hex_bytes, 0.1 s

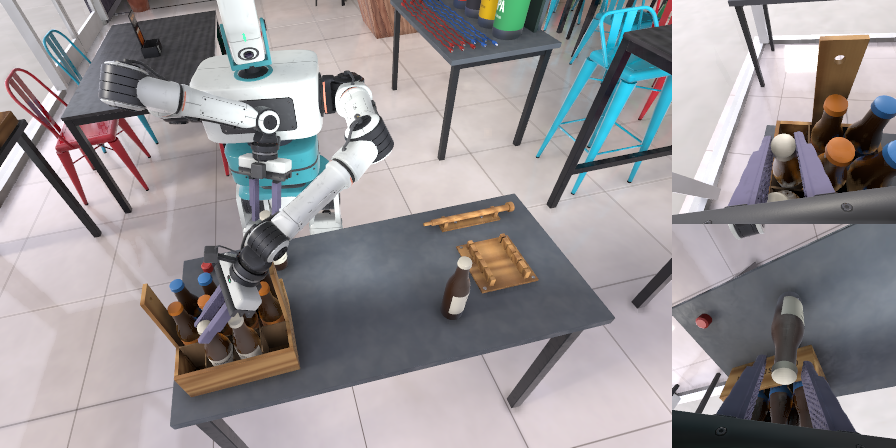R -242 727 719, -13 91 -40, 95 0 -32, 48. L -329 718 387, -64 71 -31, -43 0 90, 29. Base. Camera 936, -5 73 68, 100 7 0

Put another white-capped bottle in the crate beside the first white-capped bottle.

800800800800800800F08800800800800800800A09800800800
